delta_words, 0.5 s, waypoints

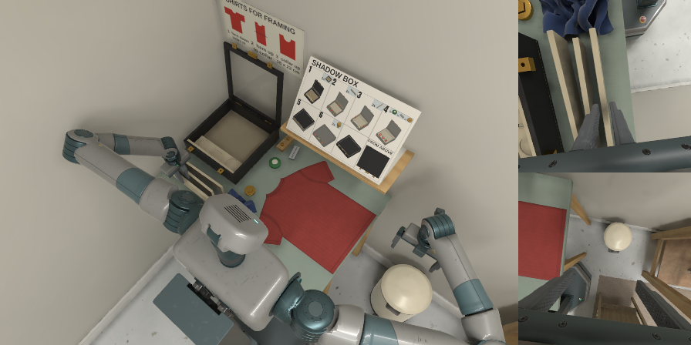R 411 1286 381, 0 100 0, 78 0 -63, 128. L -475 1476 828, 0 100 0, -64 0 -76, 22. Base. Camera 1565, -8 87 49, 100 9 0

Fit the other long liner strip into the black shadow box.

R right 0 tipaway 0 L down 19 away 1 tipaway 0 B500500500
